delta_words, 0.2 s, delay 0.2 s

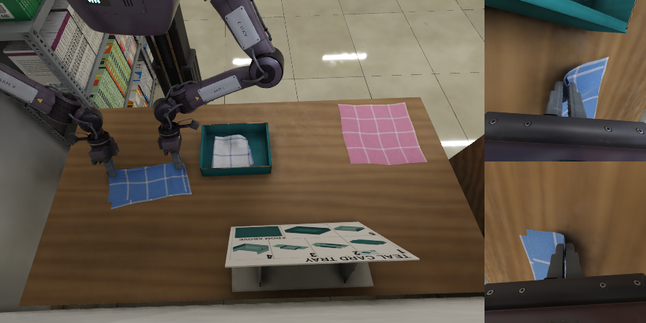R -486 845 406, 6 87 -50, -11 50 86, 2. L -250 841 436, 7 87 -49, 10 -49 -86, 7. Base. Camera 871, -2 88 47, 100 2 0

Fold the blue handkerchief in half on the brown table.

R right 0 ccw 1 open 2 L down 4 away 2 ccw 1 close 1 B500500500
